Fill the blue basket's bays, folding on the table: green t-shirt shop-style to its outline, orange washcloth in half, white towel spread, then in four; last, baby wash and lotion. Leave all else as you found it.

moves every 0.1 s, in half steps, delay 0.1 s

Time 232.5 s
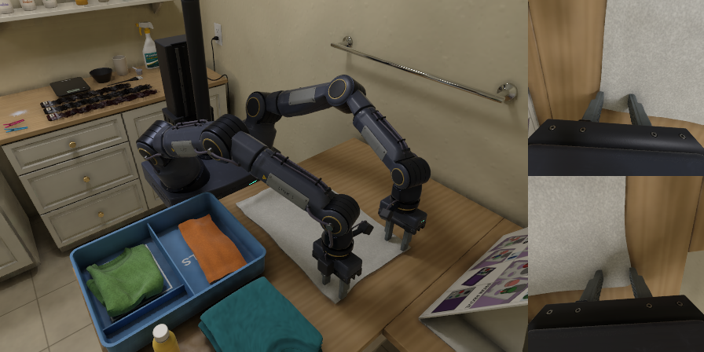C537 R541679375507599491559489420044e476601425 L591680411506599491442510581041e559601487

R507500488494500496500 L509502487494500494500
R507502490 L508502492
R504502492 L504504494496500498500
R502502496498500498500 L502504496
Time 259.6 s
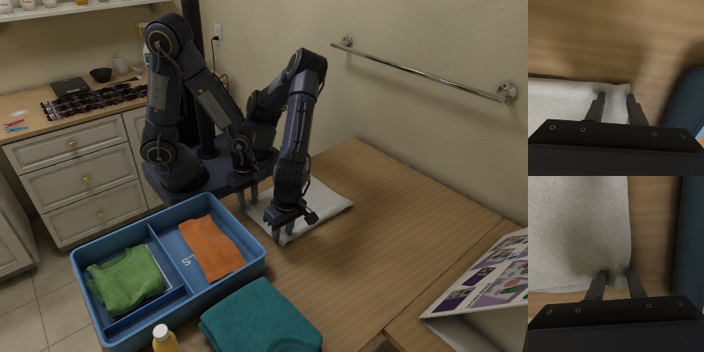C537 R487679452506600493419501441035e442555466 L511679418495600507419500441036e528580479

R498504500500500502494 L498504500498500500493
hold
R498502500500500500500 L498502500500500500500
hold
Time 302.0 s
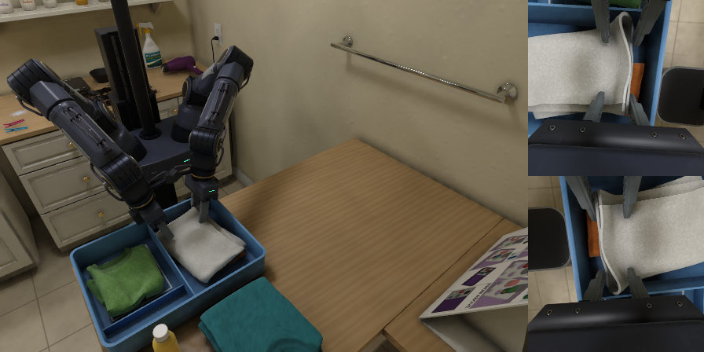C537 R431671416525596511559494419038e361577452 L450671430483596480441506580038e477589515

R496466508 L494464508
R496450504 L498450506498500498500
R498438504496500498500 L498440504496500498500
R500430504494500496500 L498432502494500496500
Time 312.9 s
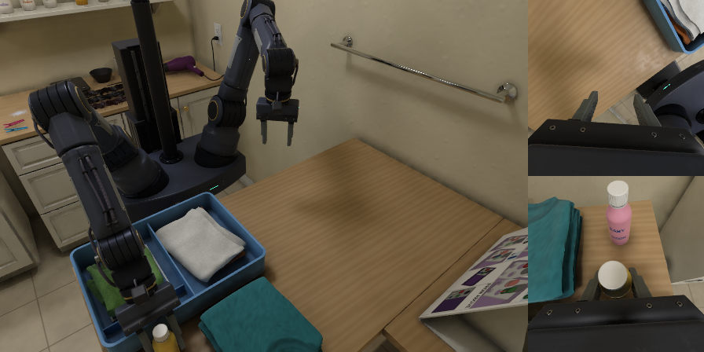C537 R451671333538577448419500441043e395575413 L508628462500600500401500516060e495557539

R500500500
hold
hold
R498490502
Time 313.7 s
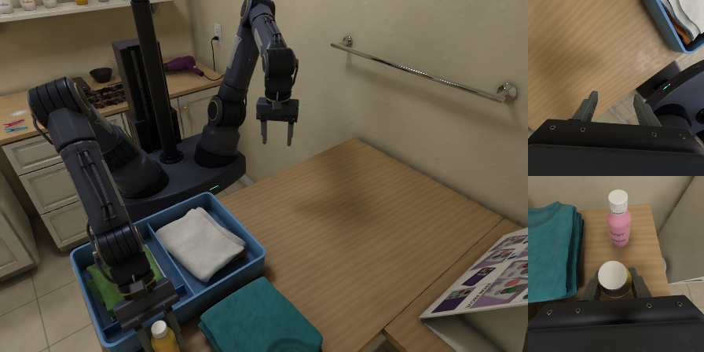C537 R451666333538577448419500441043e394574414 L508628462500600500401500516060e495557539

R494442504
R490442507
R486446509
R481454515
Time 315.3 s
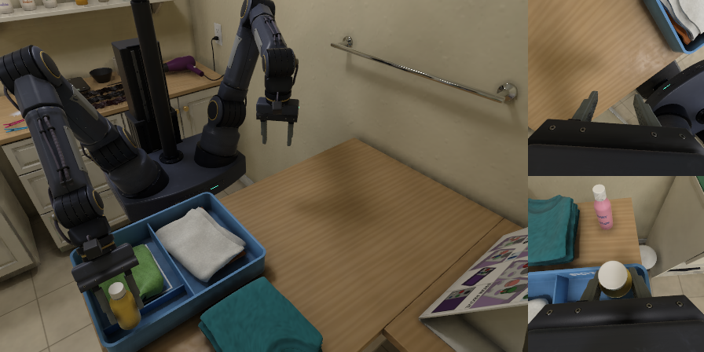C537 R430657346538577448419500441043e375563429 L508628462500600500401500516060e495557538

R498530502
R500518502
hold
hold
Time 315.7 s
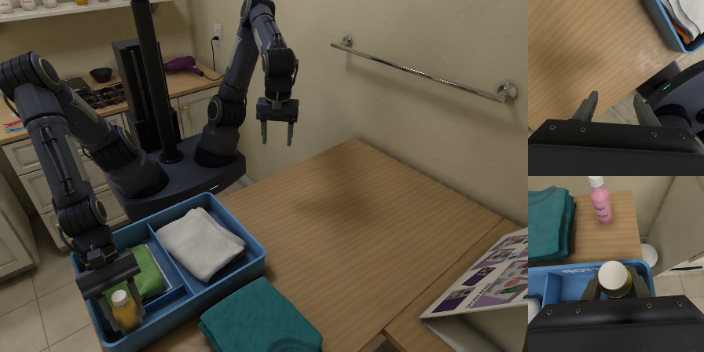C537 R429662346538577448419500441043e376565426 L508628462500600500401500516060e495557539

R500508502
R500520502
R500528502
R498524502
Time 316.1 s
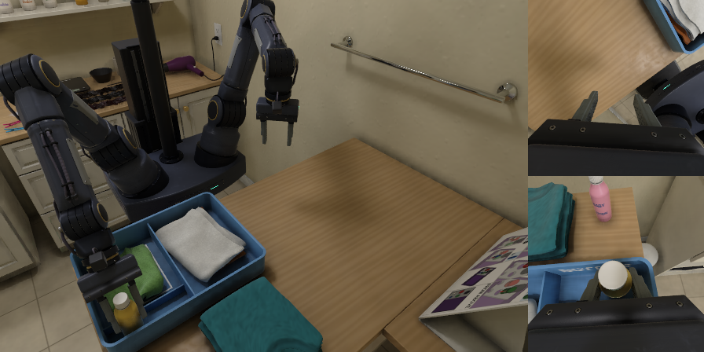C537 R430666346538577448419500441043e376566423 L508628462500600500401500516060e495557539

R498520502
R500514502
R500508502
R500506502500500500515
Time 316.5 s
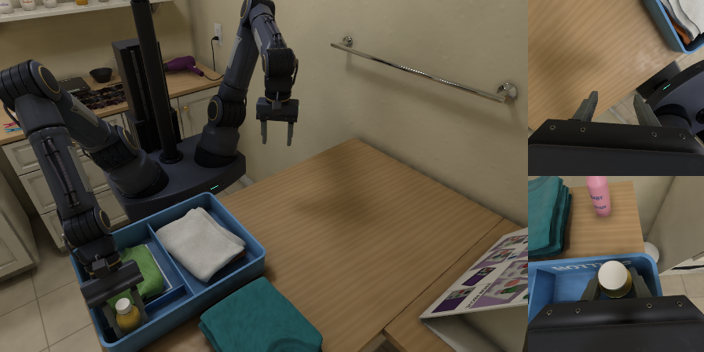C537 R429670346538577448419500441043e377568421 L508628462500600500401500516060e495557539

hold
hold
hold
hold
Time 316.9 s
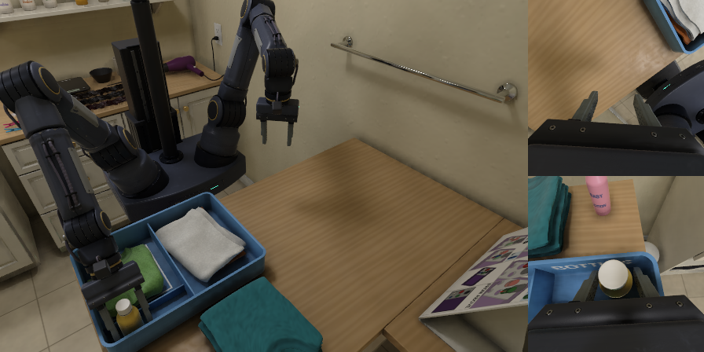C537 R430670346538577448419500441058e377568421 L508628462500600500401500516060e495557538

hold
R496490506
R494482508
R493470510
R493458510498500500504
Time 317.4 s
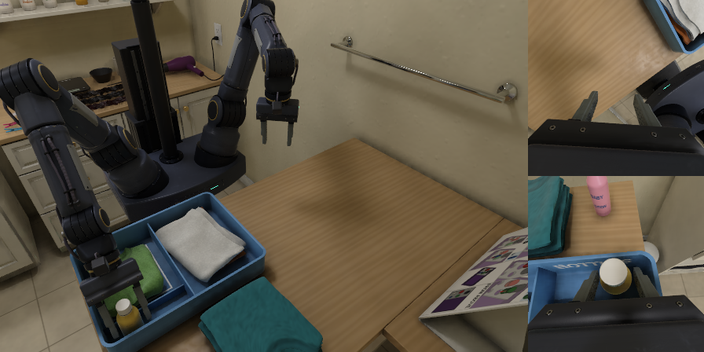C537 R429667347538577448419500441058e376566423 L508628462500600500401500516060e495557539

R493446512
R495438510500500500512
R498436504
R504432498
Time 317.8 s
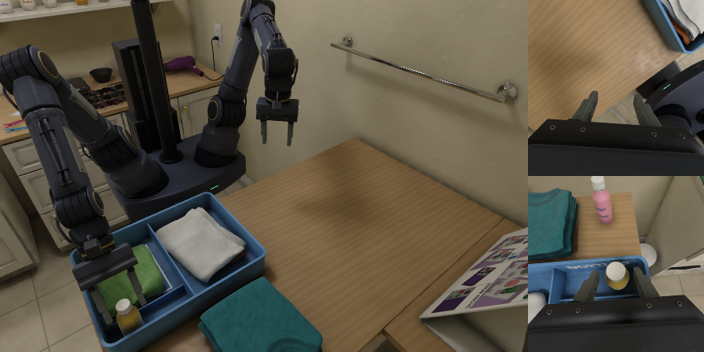C537 R428657349538577448419500441062e374563430 L508628462500600500401500516060e495557538

R515438487
R529444476
R542458462
R553466451
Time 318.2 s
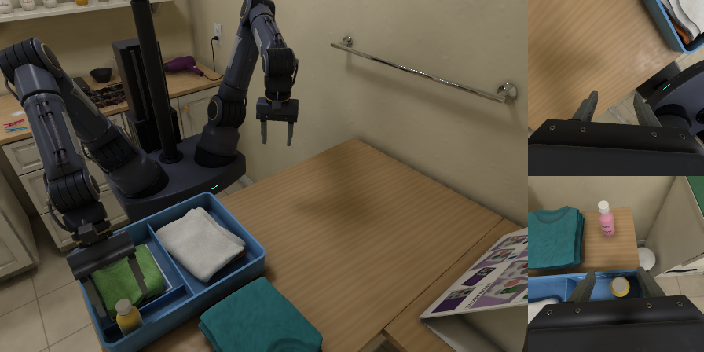C537 R433644344538577448419500441070e375561433 L508628462500600500401500516060e495557538

R559480447
R561490445
R561500443
R559506443
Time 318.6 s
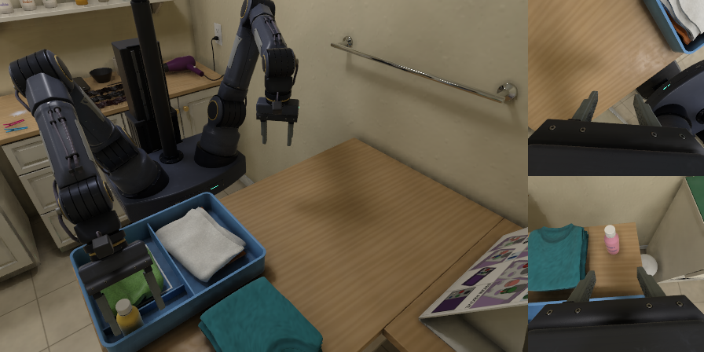C537 R444642333538577448419500441070e383564426 L508628462500600500401500516060e495557538

R551512447
R545516451
R538520458
R530520466
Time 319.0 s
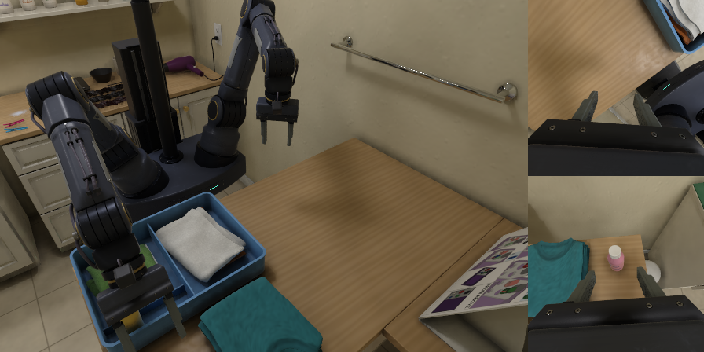C537 R455645322538577449419500441070e393572416 L508628462500600500401500516060e495557539

R521518477
R513514485
R506506494
hold
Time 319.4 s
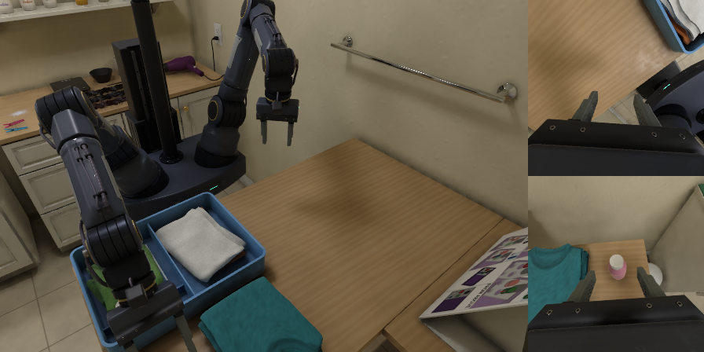C537 R459649317538577448419500441070e398577411 L508628462500600500401500516060e494557539

hold
hold
R504508494
R509520483
R513536477
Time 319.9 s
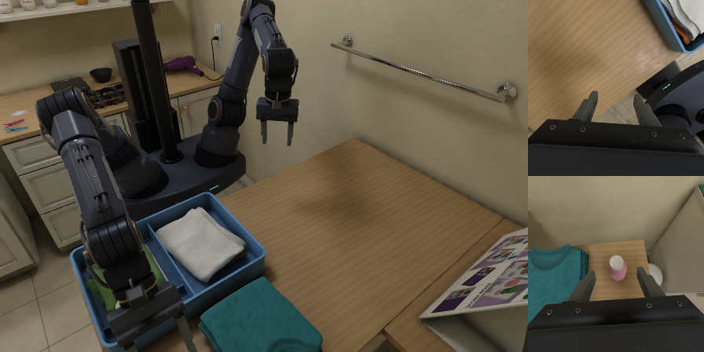C537 R459649316538577448419500441070e398578410 L508628462500600500401500516060e494557539

R515542477
R515548481
R513550483
R509550487
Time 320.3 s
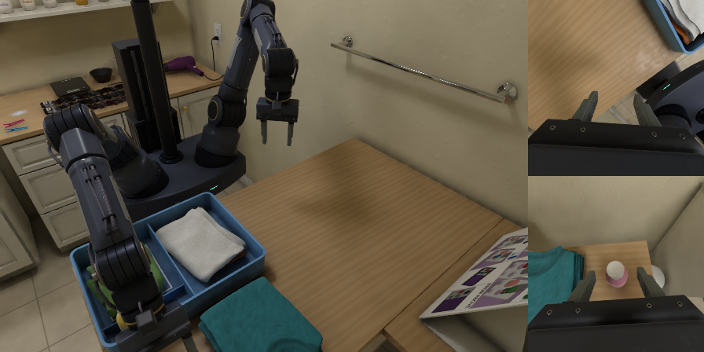C537 R463660311538577448419500441070e403587404 L508628462500600500401500516060e494557539

R507544490
R506536494
R504526496
R502518498
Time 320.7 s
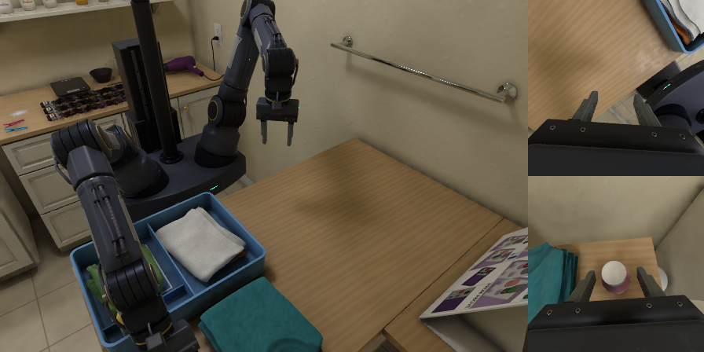C537 R464668309538577448419500441070e405592401 L508628462500600500401500516060e494557539

R500512500
hold
hold
R498498502500500500495
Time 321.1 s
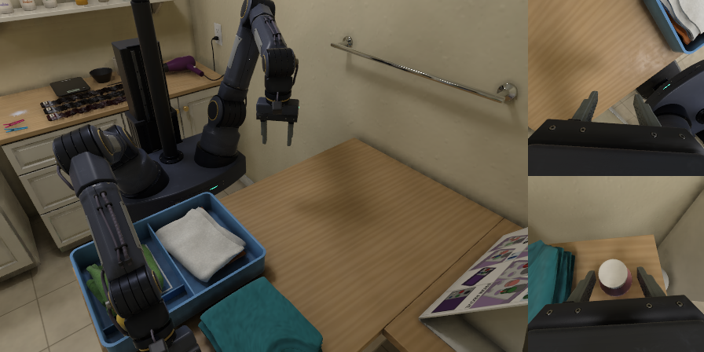C537 R465671308538577448419500441070e405594400 L508628462500600500401500516060e494557539

hold
hold
hold
R500498502500500500495
hold
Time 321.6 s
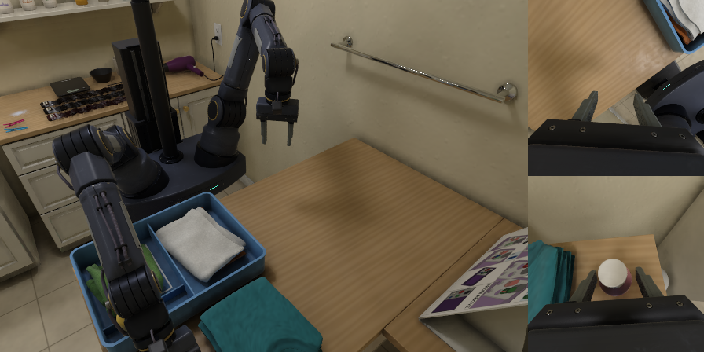C537 R464671308538577448419500441065e405594400 L508628462500600500401500516060e494557539

R500498502500500500495
hold
R498498502500500500495
hold
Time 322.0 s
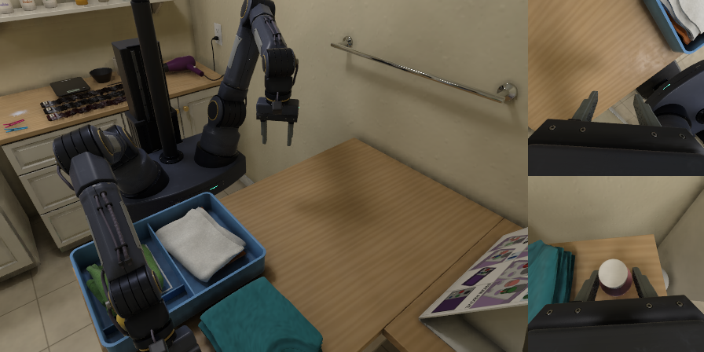C537 R465671308538577448419500441055e405594400 L508628462500600500401500516060e494557539

R498498502500500500495
hold
R500498502498500500495
hold
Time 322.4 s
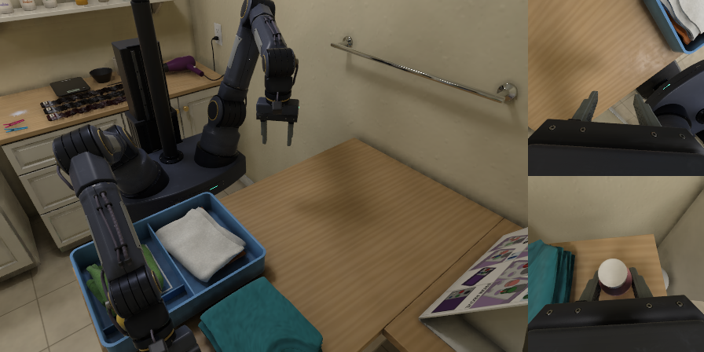C537 R464671309538577448419500441045e405594400 L508628462500600500401500516060e494557539

R500498502500500500495
hold
hold
R498488502
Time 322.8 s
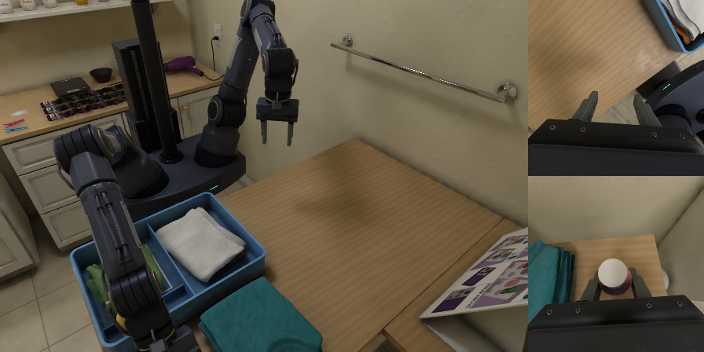C537 R465671309538577448419500441043e405594400 L508628462500600500401500516060e494557539

R498478502
R498464502
R496456504
R497444510
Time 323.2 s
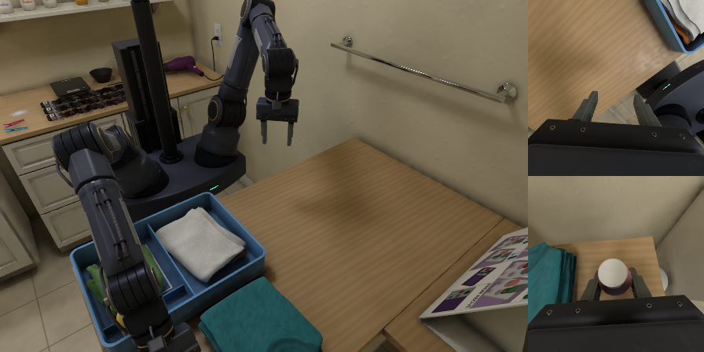C537 R464668309538577448419500441043e405592401 L508628462500600500401500516060e494557539

R495440516
R491440525
R488444533
R485452547
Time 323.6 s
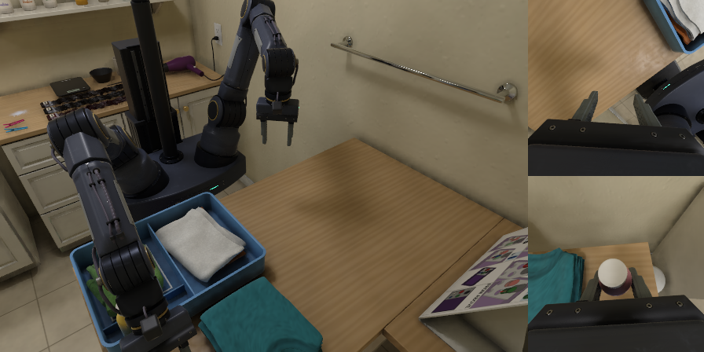C537 R463656311538577448419500441043e403585405 L508628462500600500401500516060e494557539

R481462559
R478472571
R476482579
R473492586
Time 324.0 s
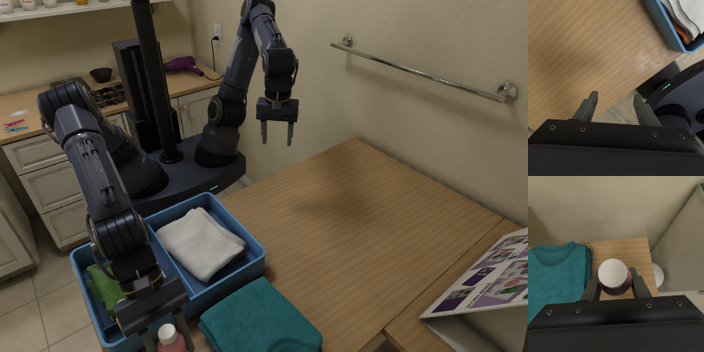C537 R459648325538577448419500441043e396571417 L508628462500600500401500516060e494557539

R471496590
R471500588
R470504582
R470508572
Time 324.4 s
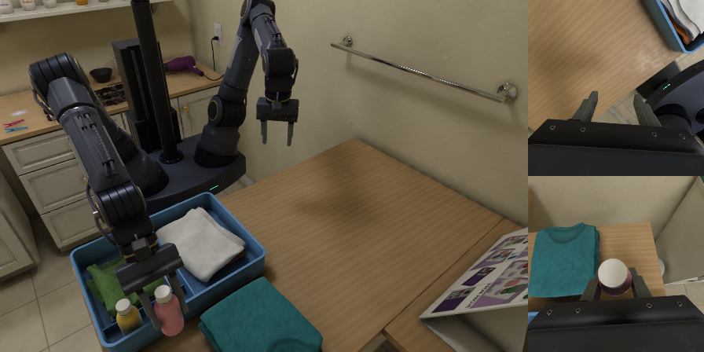C537 R453648342538577448419500441043e390563429 L508628462500600500401500516060e495557539

R469510564
R473514552
R478520539
R483526527
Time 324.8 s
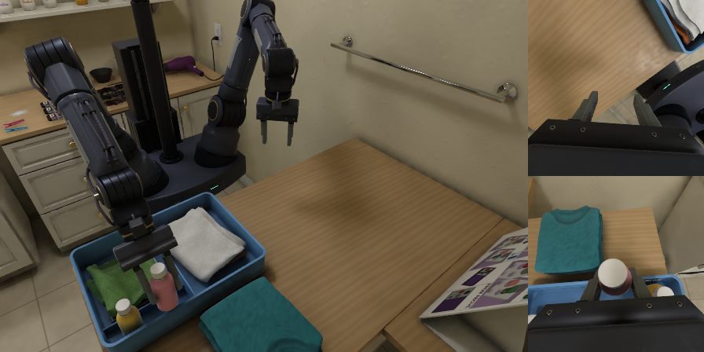C537 R448651354538577448419500441043e387559435 L508628462500600500401500516060e495557538

R487528519
R491532511
R494534506
R498534504
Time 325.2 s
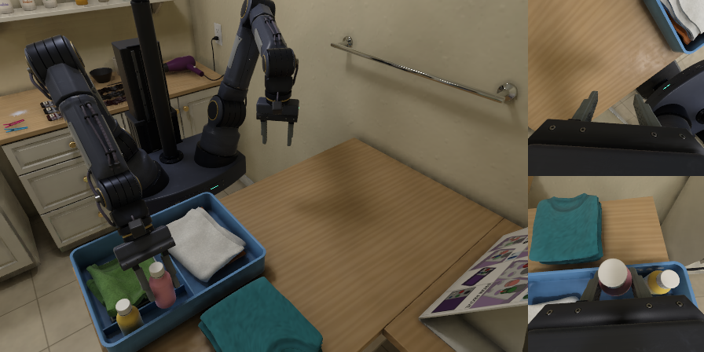C537 R446657357538577448419500441043e389560434 L508628462500600500401500516060e495557538

R500528502
R500516502
hold
R498498502
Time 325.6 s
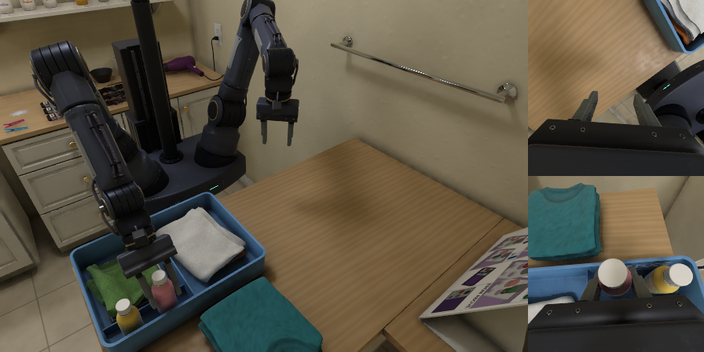C537 R446662358538577448419500441043e391561432 L508628462500600500401500516060e495557539

hold
R498500502
R498508502
R498520504
R498526504
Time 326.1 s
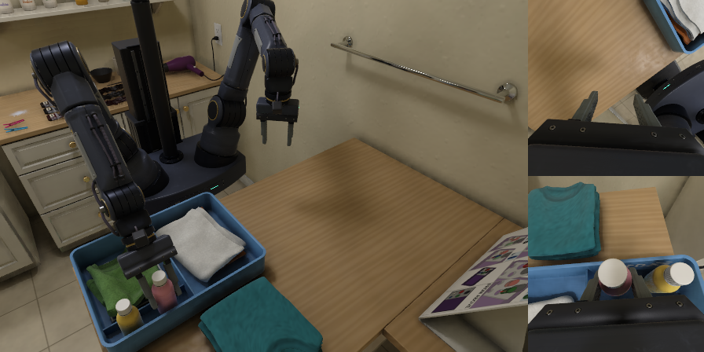C537 R446664358538577448419500441043e392562431 L508628462500600500401500516060e495557539

R496524504
R496518502
R498514502
R500510502
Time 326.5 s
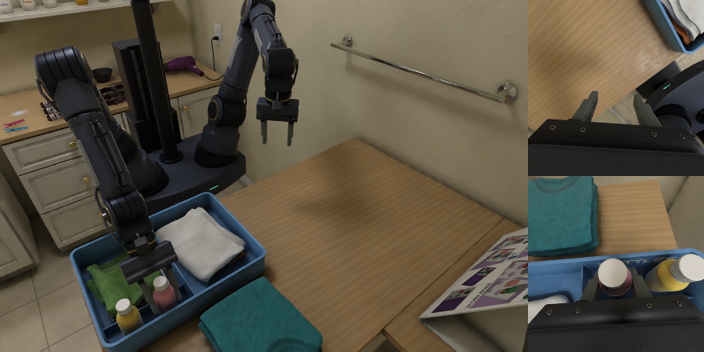C537 R445668358538577448419500441043e394563429 L508628462500600500401500516060e495557539

R500508502500500500515
hold
hold
hold
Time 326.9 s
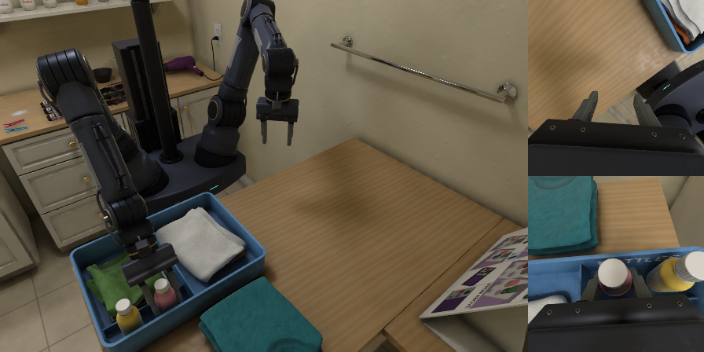C537 R445670358538577448419500441049e395564428 L508628462500600500401500516060e495557539

hold
hold
R496492506
R493484510
R489474515
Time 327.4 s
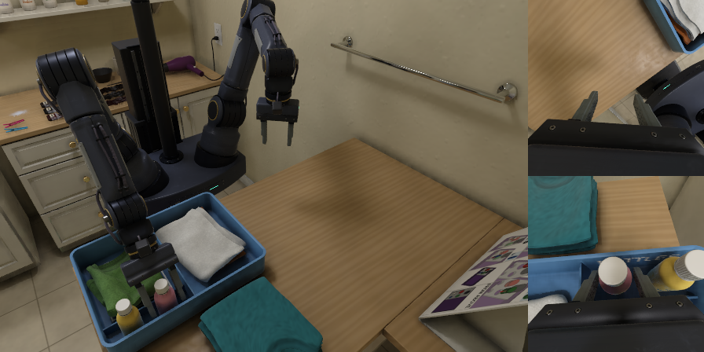C537 R445670359538577448419500441058e394563428 L508628462500600500401500516060e495557539

R487464519502500502500
R481456525506500504500
R478450531508500506507
R474444535510500507500
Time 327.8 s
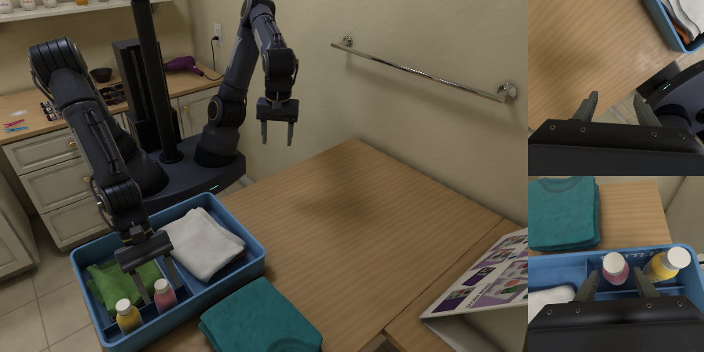C537 R442662363536579450419500441058e389560434 L508628462500600500401500516060e495557539

R472442540515500509522
R472438546517500513500
R473436554519500515514
R473436558519500515500
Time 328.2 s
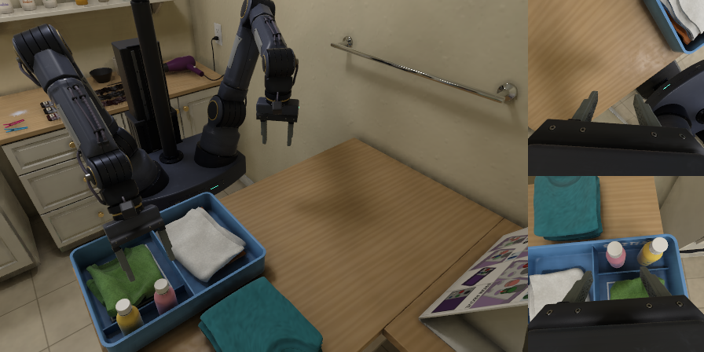C537 R436650371530586459419500441087e378556444 L508628462500600500401500516060e495557538

R473438558521500515500
R473442562521500515500
R473442564521500515500
R473448560519500513500
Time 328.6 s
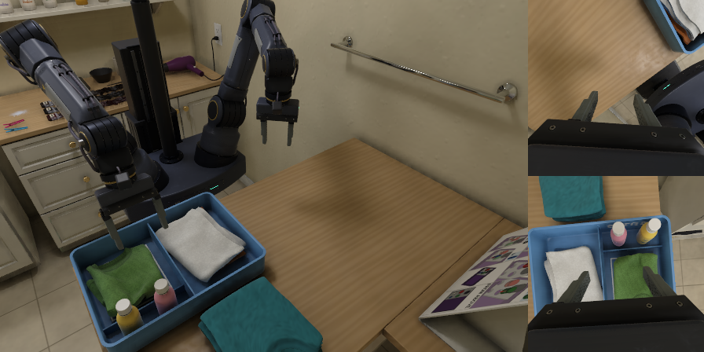C537 R431637384521594472419500441091e367556451 L508628462500600500401500516060e495557538

R475450557517500513500
R475456553515500511500
R477460551513500509500
R482472541510500507500
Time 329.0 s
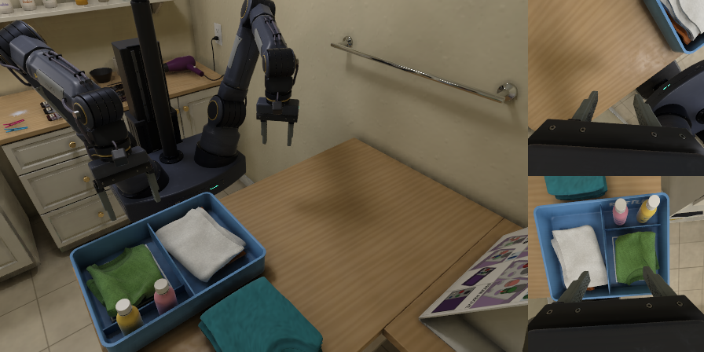C537 R426628395513598482419500441091e359557454 L508628462500600500401500516060e495557538

R488478533508500508500
R489484525508500506500
R491490517506500504500
R495494510
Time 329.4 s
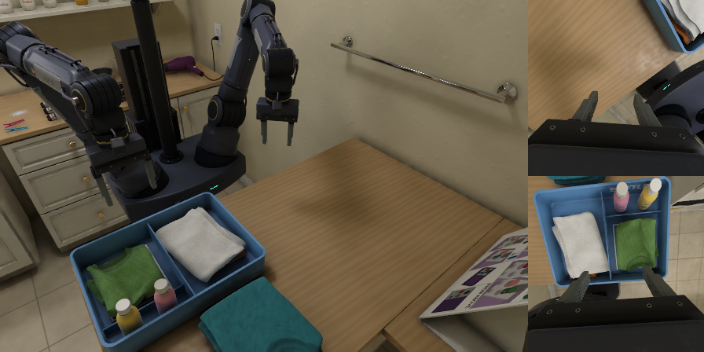C537 R423624401509599488419500441091e356558455 L508628462500600500401500516060e495557538

hold
hold
hold
hold
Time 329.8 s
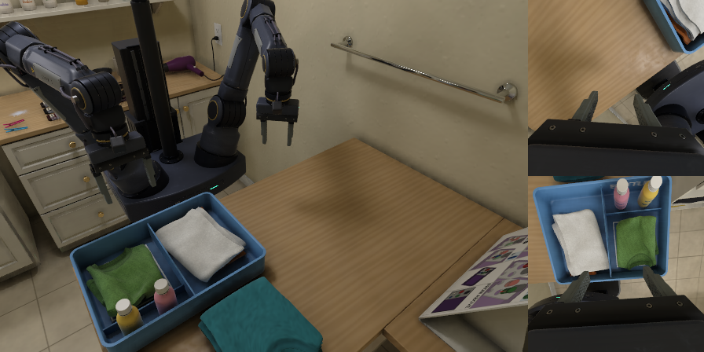C537 R423623402508599489419500441091e356558455 L508628462500600500401500516060e495557538

hold
hold
hold
hold
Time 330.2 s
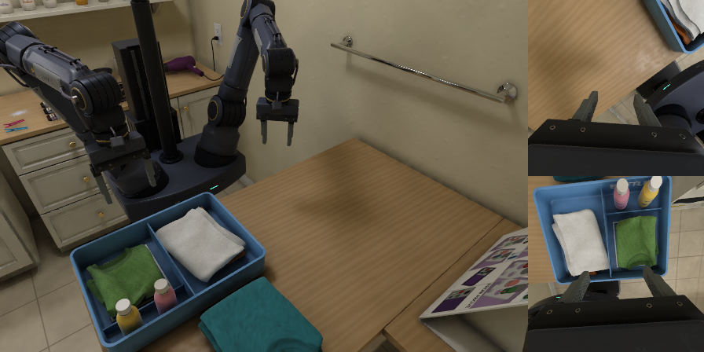C537 R423623402508599489419500441091e356558455 L508628462500600500401500516060e495557538

done
